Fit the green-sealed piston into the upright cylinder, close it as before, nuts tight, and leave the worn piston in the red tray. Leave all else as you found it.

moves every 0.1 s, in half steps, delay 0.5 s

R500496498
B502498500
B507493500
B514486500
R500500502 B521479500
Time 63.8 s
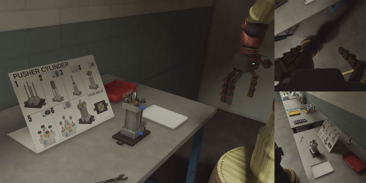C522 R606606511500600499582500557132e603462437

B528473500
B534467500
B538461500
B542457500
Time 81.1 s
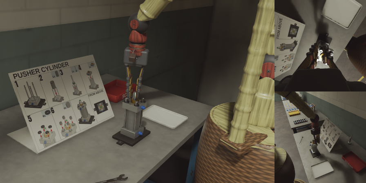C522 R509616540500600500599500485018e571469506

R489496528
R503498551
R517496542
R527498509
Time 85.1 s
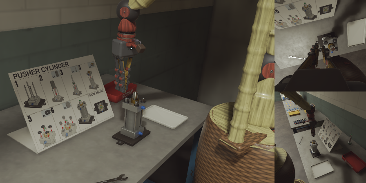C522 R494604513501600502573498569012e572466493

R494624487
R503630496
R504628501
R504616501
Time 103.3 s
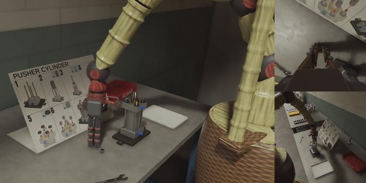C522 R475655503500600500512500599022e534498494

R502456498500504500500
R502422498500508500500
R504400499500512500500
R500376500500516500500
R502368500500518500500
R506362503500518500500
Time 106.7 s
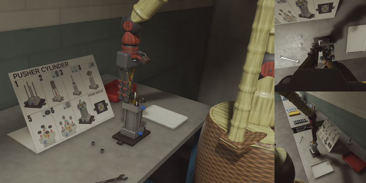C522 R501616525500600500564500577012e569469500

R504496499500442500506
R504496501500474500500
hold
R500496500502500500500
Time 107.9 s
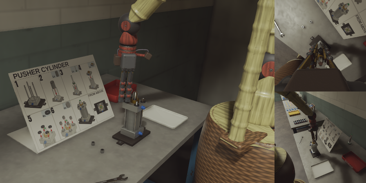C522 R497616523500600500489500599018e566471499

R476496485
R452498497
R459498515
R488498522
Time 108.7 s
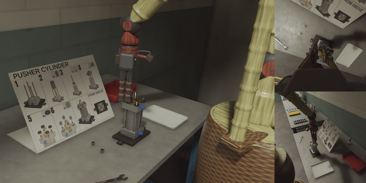C522 R498616524501600501516499599018e565471500

R476496487
R449498499
R457498514
R488498522
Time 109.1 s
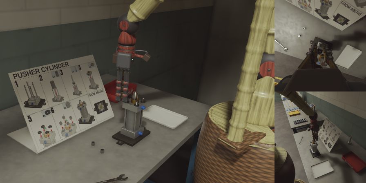C522 R502616525500600500516500599019e570469499

R534496516
R559494501
R556496482
R524496480500498500500
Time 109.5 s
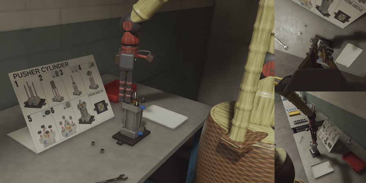C522 R498616524501600501515499599018e565471500

R476498487
R449500499
R457500514
R488498522
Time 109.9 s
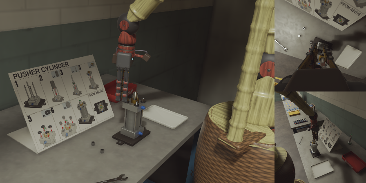C522 R502616525500600500516500599019e570469499

R534494515
R557492499
R556494484
R522494482
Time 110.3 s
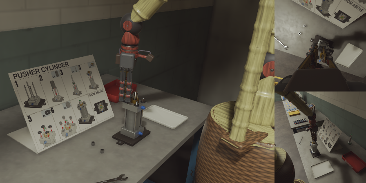C522 R499616524500600500515500599018e567470499

R476498487
R449500499
R459500515
R490498522
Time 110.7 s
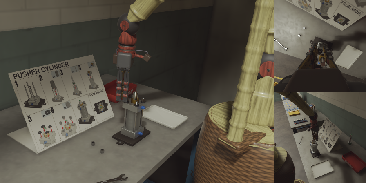C522 R502616525499600499515501599019e570469499

R534494515
R557492499
R554494484
R522494482
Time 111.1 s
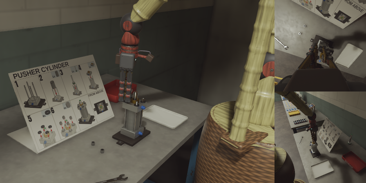C522 R497616524500600500515500599018e565471500

R476498487
R449500499
R457500514
R490498522
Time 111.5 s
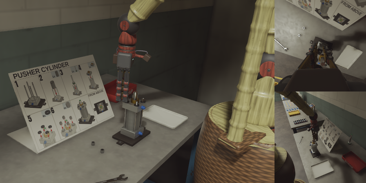C522 R500616525500600499515501599019e569469500

R534494515
R557492499
R556494482
R522494482
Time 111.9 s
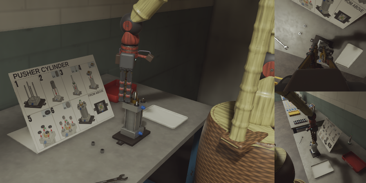C522 R497616524500600500515500599018e565471500

R476496487
R449500499
R457500514
R488498520
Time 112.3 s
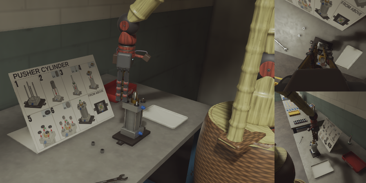C522 R502616525500600500515500599019e570469499

R532494514
R559492501
R556496484
R526494480
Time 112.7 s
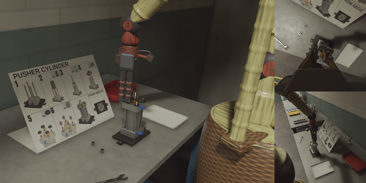C522 R498616524500600500515500599018e565471500

R503498482
hold
hold
hold
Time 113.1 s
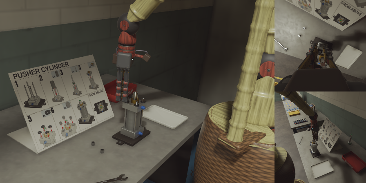C522 R502616525500600500515501599019e570469499

hold
hold
R476498498
R455498504
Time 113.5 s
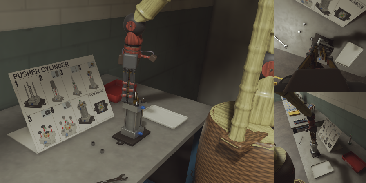C522 R504616523500600500515500599019e570469498

R459498515
R486498520
R530496516
R557494502
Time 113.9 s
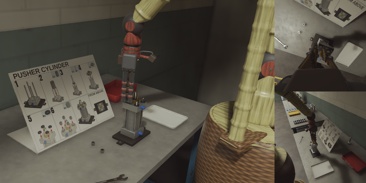C522 R503616523500600501515499599019e569469498

R550494485
R518494481
R474496487
R449500499
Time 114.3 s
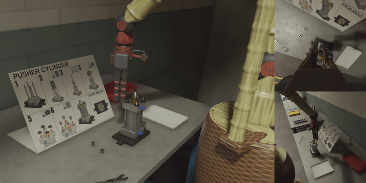C522 R497616526501600500515500599018e566471500

R459500515
R492498523
R534494516
R557492499
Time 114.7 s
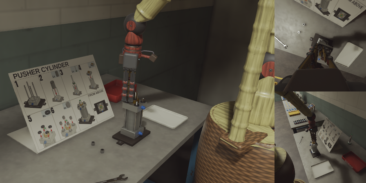C522 R503615523500600500515500599018e569469499

R554496484
R522494480
R492492490
R481490503500500498491
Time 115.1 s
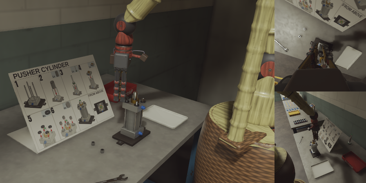C522 R497616526500600500515500599019e567470500

R488488510
R499492504
hold
hold
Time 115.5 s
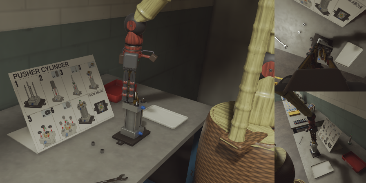C522 R504615523500600500515500599018e570469499

hold
R502496500500496500500
R502496500500474500500
R502496498500446500500
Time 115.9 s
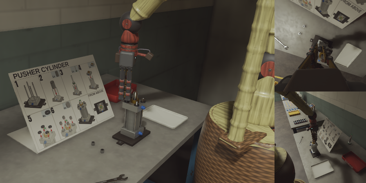C522 R501614525500600500515500599017e569469499

R505496497500412500500
R505496495502392500500
R505496495502400500500
R505496497500422500500
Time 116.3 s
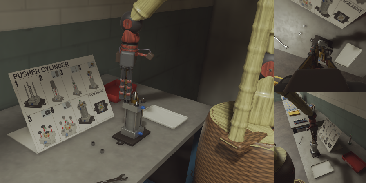C522 R501614524500600500513500599012e569469499

R504494499500456500500
R504490501
hold
R504494501500500500500
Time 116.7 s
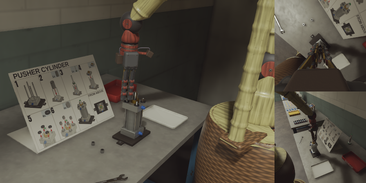C522 R501614523500600500453500588012e570469498

hold
hold
R504476499
R503454496
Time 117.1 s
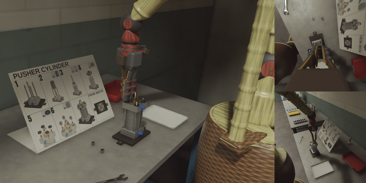C522 R502613523500600500431500573012e570468498

R501444486
R500452467
R493470438
R488486412
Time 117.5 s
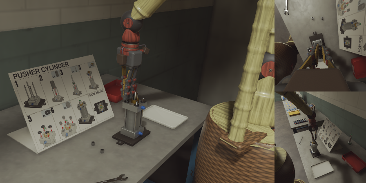C522 R502613523501600500431500572012e571468498

R486498392
R486502381
R487516384
R489536396
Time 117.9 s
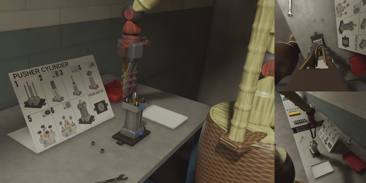C522 R501604519500600500431500573012e576464494

R492568423
R495592448
R501614476
R501620492
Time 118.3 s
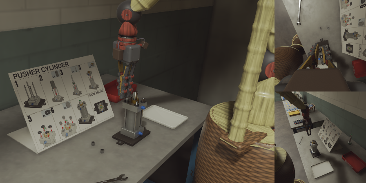C522 R498604497501600502431499573012e575464486

R504624501
R504620501
R504604501
R504586501
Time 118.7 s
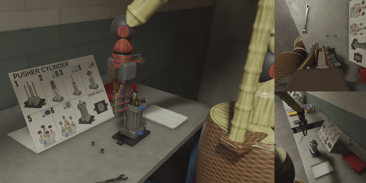C522 R496619483501600501431500573012e563472482

R504558501
R506536501500500502510
R504514501
hold
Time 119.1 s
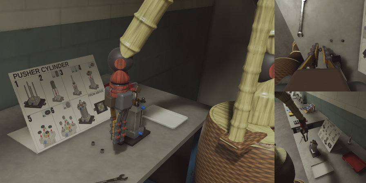C522 R496643482502600500431501573012e548485482

hold
hold
hold
hold
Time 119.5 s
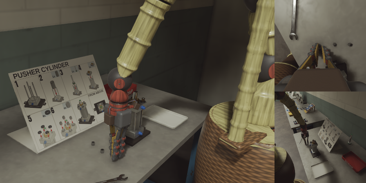C522 R496655482501600500431500573012e542491482

R502496500
hold
hold
R502478500500504500500
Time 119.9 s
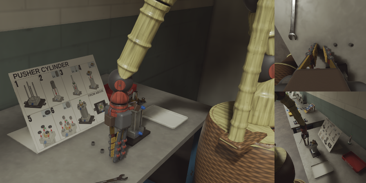C522 R496655483500600500431500573022e542491482

R502454500500506500500
R502420500500510502500
R504394499500514500500
R502374498500518500500
R502364500500520500500
R505362507500520498500
R511366516500520498500
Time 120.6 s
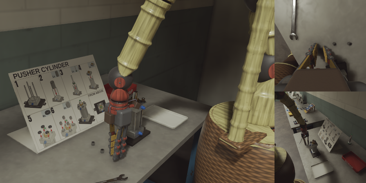C522 R496650483500600500433500574022e547486482

R525388541500518498500
R540416567500518498500
R555452596500518498500
R562476611500520498500
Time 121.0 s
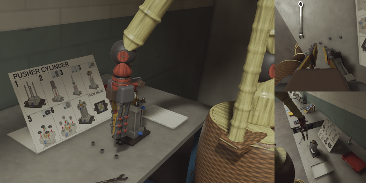C522 R496625483499600500443499582022e564471483

R569494621500520498500
R569498619500520498500
R565500610502518498500
R556506594502516498500
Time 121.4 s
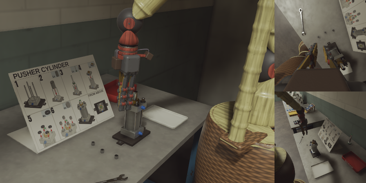C522 R502605493499600500454500589022e580463486

R539528564504510499500
R524552535
R512560514
R505550505502502498500
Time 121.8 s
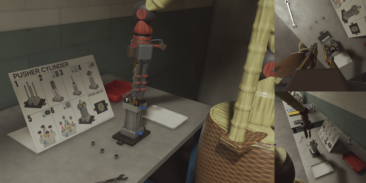C522 R514603516500600498467501594022e587461493

R504526501502514500500
R505508497500526500500
R505498497500530500500
R505496497500530500485
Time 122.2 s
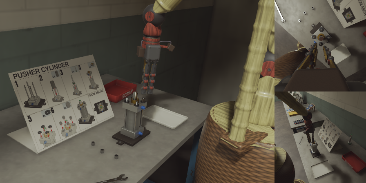C522 R521610528500600499472500596022e583464498

R502498498500522500500
R502498498500512500500
hold
hold
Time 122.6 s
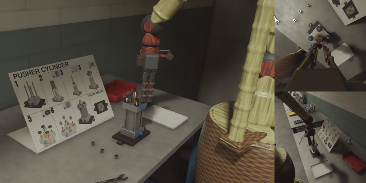C522 R521616528500600500484500599022e581465499

hold
hold
hold
hold
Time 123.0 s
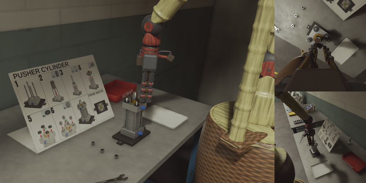C522 R521616528501600500497500600020e580465499

R504496503500466502500
R503496505500430500500
R501496506502398500500
R501496506502384500500
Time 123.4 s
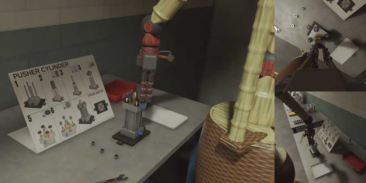C522 R521616527501600500497500600014e580465499

R499496506502388500500
R499496504502408500510
R502496502502444500504
R502496502502476500500
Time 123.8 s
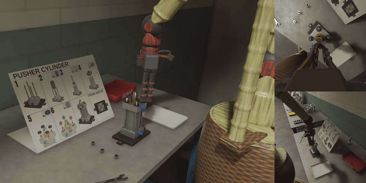C522 R521616528500600499467501594014e580466499

hold
R506496503502504500500
R513496519500530500500
R521496530500560500500
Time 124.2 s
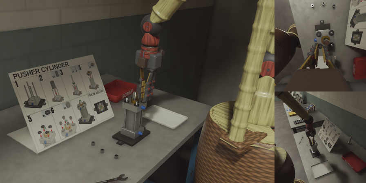C522 R520616529500600500413501550014e580466500

R529496518502578500500
R525496486502576500500
R497496463502550500500
R469498458
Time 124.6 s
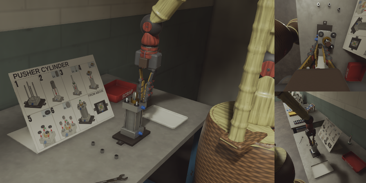C522 R520616529500600500412500547014e580466500

R462498485
R476498508
R513498527
R543494532
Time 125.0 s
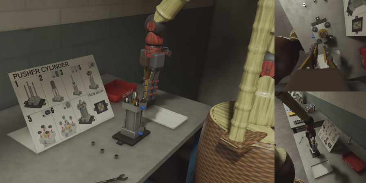C522 R524616530500600500445500584018e582465499

R545496521
R524496501
R493496474
R464496463
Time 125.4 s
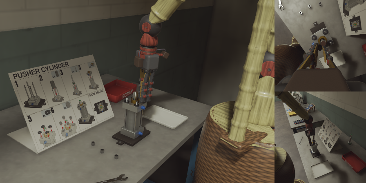C522 R518616528501600500448500585019e579466499

R461496482
R476498508
R515498527
R544496535
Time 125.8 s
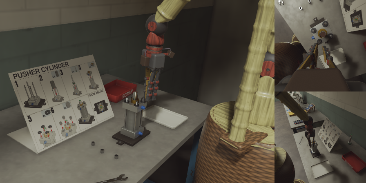C522 R525616530500600499448500585018e582465499

R545496521
R527496499
R493498474
R466498463
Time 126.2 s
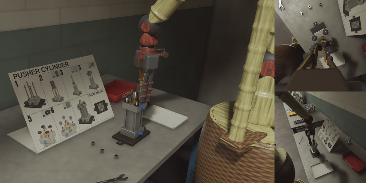C522 R518616528501600500448500585019e579466499

R461496482
R476498508
R513496527
R542496534
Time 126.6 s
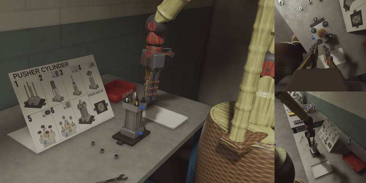C522 R525616530500600500448500585018e582465499

R545496521
R526496501
R493496474
R466496463
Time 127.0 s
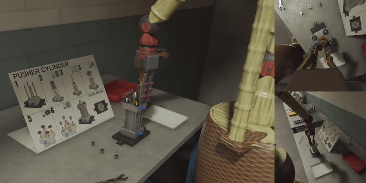C522 R518616528501600500448500585019e579466499

R463496483
R478498508
R515498527
R542496534
